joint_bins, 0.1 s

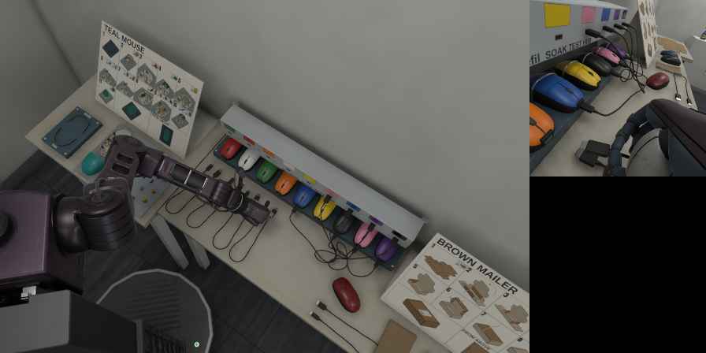R joints 55 -6 124 103 -29 -28 16, 217 -498 68, 29 -28 -91, -71 -70 -1, 0, tips 15 32 91, 17 44 92, 5 37 57, -8 34 51, -18 34 45. Torso joints 799. Base. Camera -248 -398 1293, 43 -9 -90, -16 -99 2

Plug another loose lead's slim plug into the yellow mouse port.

133 133 123 140 125 115 122 0 128 128 128 128 128 128 128 128 128 128 128 128 128 128 128 128 128 128 128
